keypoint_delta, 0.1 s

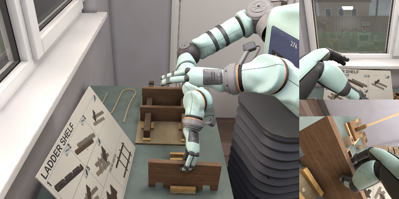R 103 671 693, -34 93 -11, 5 -10 -99, 11, tips 15 31 102, 19 54 104, 3 54 103. L 75 348 637, -43 60 67, 90 30 31, 81, tips 13 10 103, 18 -89 104, 3 -89 105. Base. Camera 764, 0 53 85, 100 1 0

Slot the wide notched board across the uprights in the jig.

R501499500500500490499502511t502517492i499491497m500492496 L500500500 B500500500
